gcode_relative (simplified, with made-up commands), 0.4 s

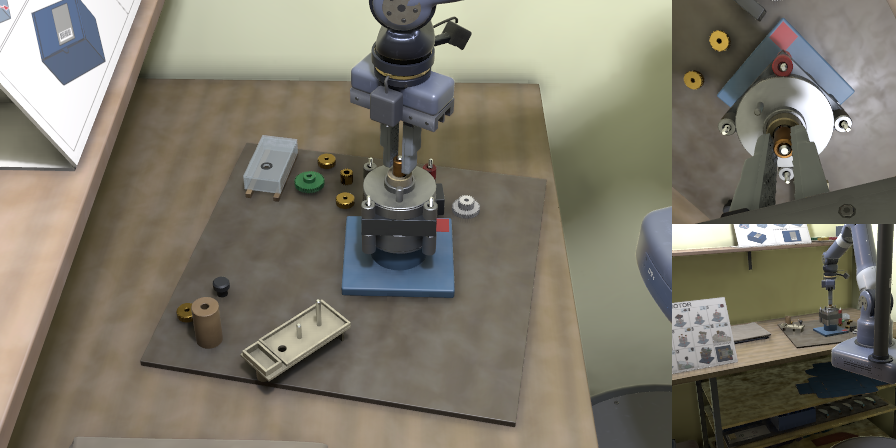R 444 -194 172, 0 0 -100, -62 78 0, 15. Camera 823 742 942, -23 -72 -65, -95 32 -2

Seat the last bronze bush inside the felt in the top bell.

G91 G1 X-0.4 Y-0.6 Z-9.5 A0.0 B0.0 C0.0 S0.0
